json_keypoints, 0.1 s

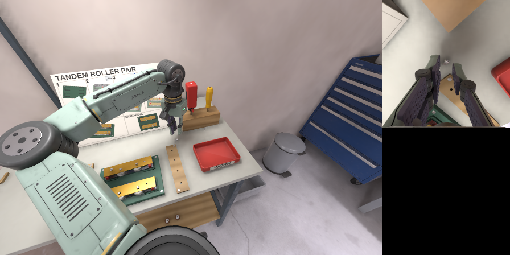R 681 -103 62, 0 0 -100, -66 -75 0, 18. Base. Head -18 43. Camera 235 -26 486, 70 -23 -68, -31 -95 0
{"arm": {"points": [681.3, -102.7, 182.2, 693.7, -88.9, 62.2, 668.8, -117.3, 62.3]}, "base": [0.0, 0.0, 0.000], "head": [-0.313, 0.742]}

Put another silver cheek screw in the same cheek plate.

{"arm": {"points": [679.2, -106.3, 181.2, 696.0, -98.4, 61.2, 662.1, -114.8, 61.3]}, "base": [0.1, 0.1, 0.000]}
